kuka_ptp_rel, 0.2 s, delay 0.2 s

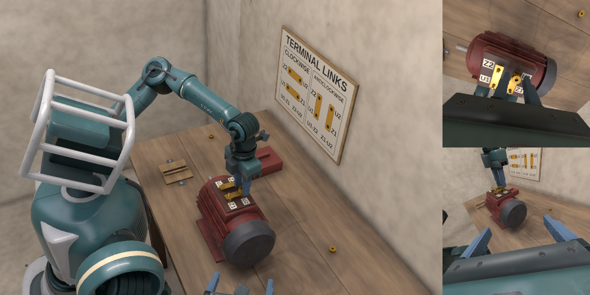R joints -38 49 69 138 -55 69 -39, 297 -290 229, 57 75 -34, 81 -58 7, 110. L joints 126 9 -109 86 -53 82 77, 429 -13 218, 1 -1 -100, 14 -99 1, 29. Torso joints 258. Base. Camera 37 -758 1074, 31 70 -65, 92 -40 0

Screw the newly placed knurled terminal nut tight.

R: PTP_REL {A1 -0.01, A2 0.05, A3 -0.10, A4 -0.02, A5 -0.06, A6 -0.06, A7 -0.01}
L: PTP_REL {A1 2.74, A2 -1.50, A3 -3.78, A4 -0.08, A5 3.50, A6 -2.24, A7 16.23}
L: GRIP(12.9)
